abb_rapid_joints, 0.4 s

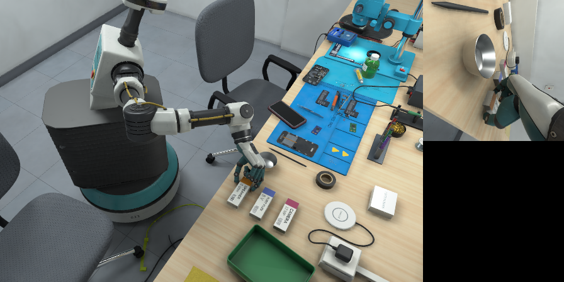R joints 22 111 92 -122 85 -142, 457 -631 14, -46 -45 -77, 70 -71 0, 30, tips 15 15 124, 15 78 125, 6 43 74, -10 40 66, -21 39 60. Torso joints 41. Camera 215 -1191 911, 15 64 -75, 97 -23 -1
MoveAbsJ [21.9,110.7,91.7,-122.2,84.7,-142.0], vmax, fine, tool0;
g_MoveTo 30.3;
Set_thumb [15.2,15.2,124.2];
Set_index [14.8,77.7,125.3];
Set_middle [6.0,43.4,74.1];
Set_ring [-9.7,40.1,66.4];
Set_little [-21.2,39.2,59.7];
Set_torso [40.9];

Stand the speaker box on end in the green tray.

MoveAbsJ [22.1,110.7,91.7,-122.2,84.8,-142.0], vmax, fine, tool0;
g_MoveTo 21.1;
Set_thumb [15.1,21.2,124.4];
Set_index [14.9,69.8,125.3];
Set_middle [6.0,43.8,74.1];
Set_ring [-9.8,40.4,66.3];
Set_little [-20.6,39.2,59.7];
